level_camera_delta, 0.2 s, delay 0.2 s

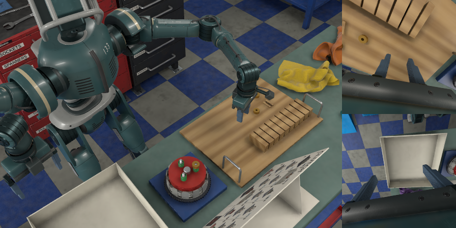R -404 845 539, 0 100 0, 68 0 73, 110. L 211 1070 939, 0 100 0, -57 0 -82, 40. Base. Camera 2032, -4 74 67, 100 6 0

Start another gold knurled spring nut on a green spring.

R500500500 L557524571501473500500 B500500500
